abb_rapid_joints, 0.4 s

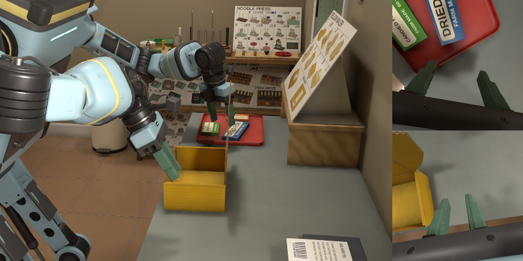R joints 117 55 -107 135 49 -74 86, 457 -215 155, 50 1 -86, 3 -100 0, 26. L joints 65 40 -40 103 45 -103 86, 531 293 92, 19 8 -98, 73 -67 9, 69. Torso joints 428. Base. Camera 608 -1147 610, -10 93 -36, 99 11 1
T_ROB_R: MoveAbsJ [116.8,55.0,-107.1,134.5,49.4,-74.3,86.0], vmax, fine, tool0;
T_ROB_R: g_MoveTo 25.9;
T_ROB_L: MoveAbsJ [65.3,40.0,-39.9,102.9,45.4,-102.8,85.9], vmax, fine, tool0;
T_ROB_L: g_MoveTo 68.6;
Set_torso [427.7];
Set_base [0.0,0.0,0.0];

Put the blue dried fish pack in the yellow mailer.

T_ROB_L: MoveAbsJ [67.2,40.3,-35.0,88.3,49.2,-102.6,88.3], vmax, fine, tool0;
Set_base [-0.1,0.0,0.0];
